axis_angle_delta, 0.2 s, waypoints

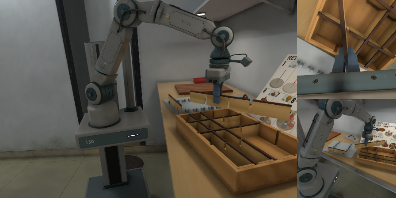R 347 450 122, -3 0 -100, 60 -80 -1, 5. Base. Camera 900 85 313, -95 17 -27, 20 98 -6

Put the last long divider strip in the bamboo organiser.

position: 1.5 0.3 -0.1; rotation: 0.00 0.01 -1.00 9.2; gripper: 0.0
base: 0.0 0.0 0.0
